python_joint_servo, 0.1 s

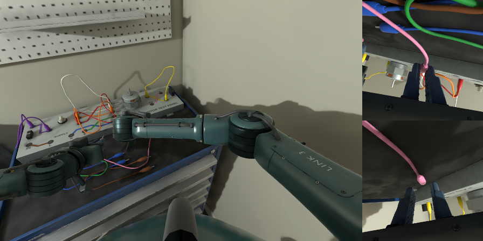R joints 73 -12 -96 67 27 -87 -82, 553 112 995, 74 -16 -65, 21 98 0, 26. L joints 70 75 -106 135 -5 -59 -79, 447 276 1011, 86 -1 -52, -4 100 -8, 10. Torso joints 494. Base. Head 0 43. Camera 112 0 1427, 73 0 -68, 0 -100 0
right.servo_j([1.276, -0.212, -1.676, 1.173, 0.464, -1.522, -1.423])
right.gripper.move(0.026)
left.servo_j([1.223, 1.317, -1.846, 2.358, -0.086, -1.029, -1.371])
left.gripper.move(0.010)
torso.move(0.494)
base.move(0.000, 0.000, 0.000)
head.move(-0.001, 0.752)

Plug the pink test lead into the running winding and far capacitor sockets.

right.servo_j([1.259, -0.201, -1.701, 1.147, 0.434, -1.461, -1.427])
left.servo_j([1.223, 1.318, -1.846, 2.358, -0.087, -1.028, -1.370])
left.gripper.move(0.000)
